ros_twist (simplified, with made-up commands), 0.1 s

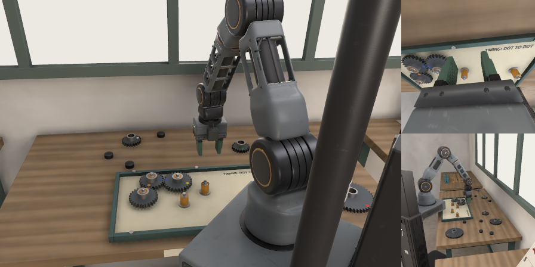R 387 -213 96, 1 0 -100, -67 -74 0, 49. Base. Camera -138 577 710, 50 -70 -51, -81 -59 2

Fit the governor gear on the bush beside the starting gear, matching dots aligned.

twist: {linear: {x: -0.066, y: -0.274, z: -0.021}, angular: {x: -0.05, y: 0.03, z: -0.61}}
gripper: {position: 0.049}
cmd_vel: {linear: {x: 0.000, y: 0.000}, angular: {z: 0.00}}
